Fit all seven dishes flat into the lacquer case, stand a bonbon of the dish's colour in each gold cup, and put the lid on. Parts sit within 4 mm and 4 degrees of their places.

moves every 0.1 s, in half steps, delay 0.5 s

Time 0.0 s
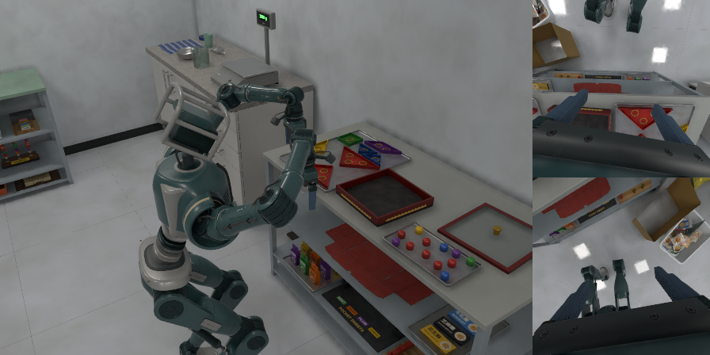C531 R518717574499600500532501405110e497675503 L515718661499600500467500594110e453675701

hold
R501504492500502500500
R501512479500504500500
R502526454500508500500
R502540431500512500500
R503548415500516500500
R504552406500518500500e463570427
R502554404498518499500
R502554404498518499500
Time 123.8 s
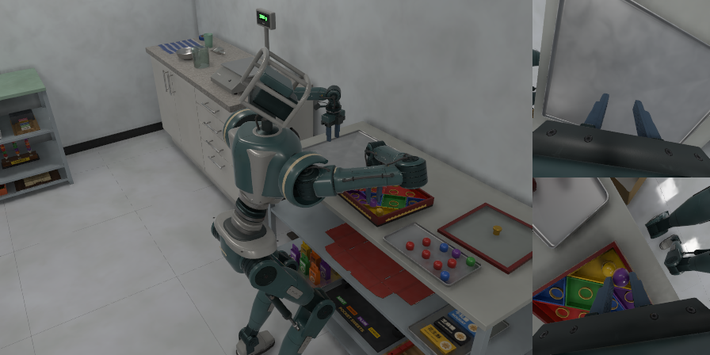C531 R585758630500600499400500490028e597684555 L562749741500600500575500566043e487694747

R483516550502528498500
R489510530502516500500
R496506514502508500500
R500502504
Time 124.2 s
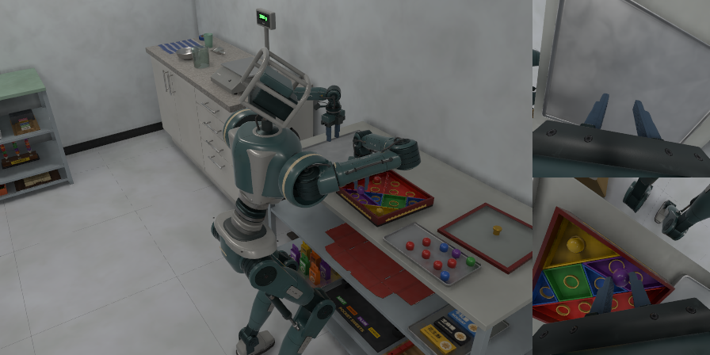C531 R577758654500600499406500535028e598683585 L562749741500600500575500566043e487694747

hold
hold
hold
R502508496
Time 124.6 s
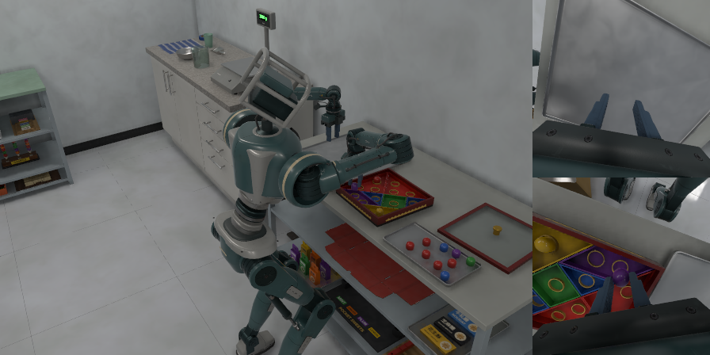C531 R574761662500600500413500549028e596685593 L562749741500600500575500566043e487694747

R504518494
R504528494
R502530496
R500524498
R500518500
R500514500
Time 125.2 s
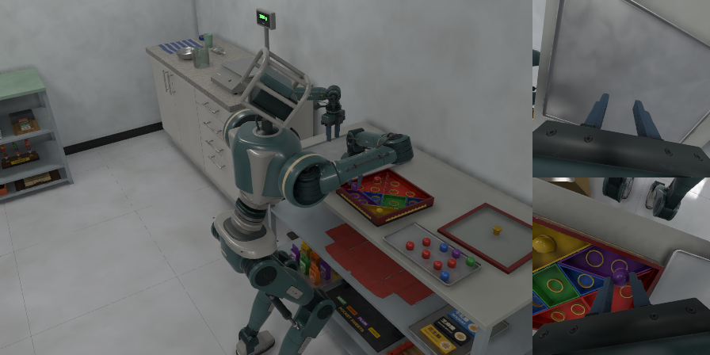C531 R575761662500600500413500549028e596685593 L562749741500600500575500566043e487694747

R500512500
hold
hold
hold
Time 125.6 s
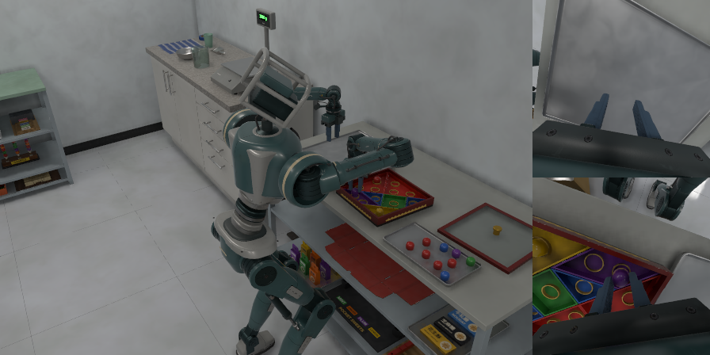C531 R575767661500600500413500549028e597688593 L562749741500600500575500566043e487694747

R500500500500500500508
hold
hold
hold
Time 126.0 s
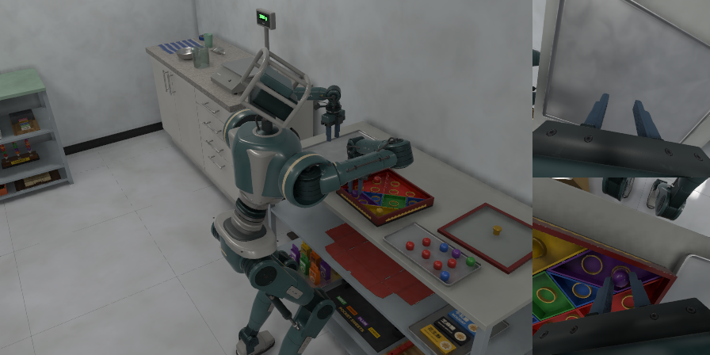C531 R575769661500600500413500549028e597689594 L562749741500600500575500566043e487694747

R500492500
R500478500
R506464492
R517460476
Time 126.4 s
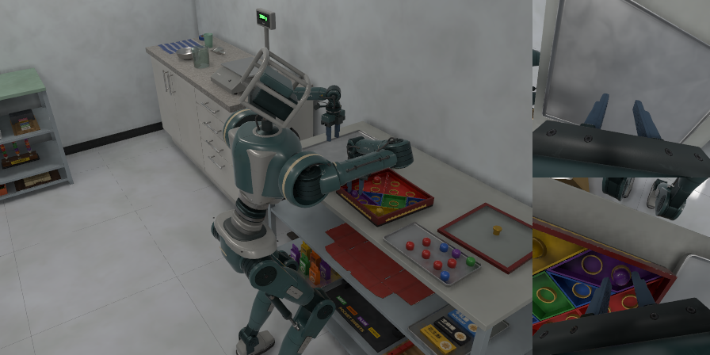C531 R575769661500600500413500549036e597689594 L562749741500600500575500566043e487694747

R531468455
R546484429
R557498414e509492408
R561502408
